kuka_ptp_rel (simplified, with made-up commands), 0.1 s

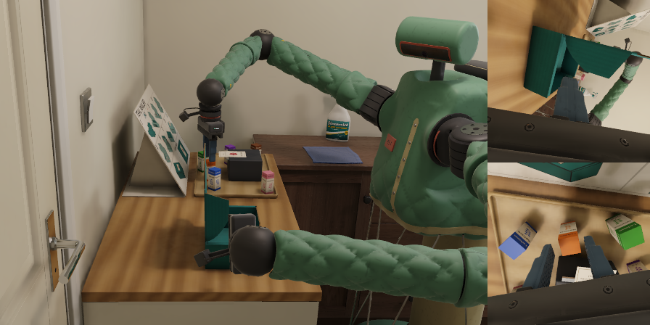R joints 120 53 -119 117 -77 78 -130, 684 -253 91, 0 0 -100, 15 -99 0, 42. L joints 76 68 -75 92 152 -73 9, 765 376 124, -8 -93 -37, -3 -37 93, 0. Torso joints 541. Camera 1033 1337 647, -27 -90 -33, -96 27 4

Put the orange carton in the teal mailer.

R: PTP_REL {A1 -0.23, A2 -0.26, A3 -0.72, A4 0.01, A5 -0.44, A6 -0.85, A7 0.14}
L: PTP_REL {A1 -0.10, A2 0.01, A3 -0.03, A4 0.00, A5 0.00, A6 0.04, A7 -0.12}
SET_torso({t1 1.4})
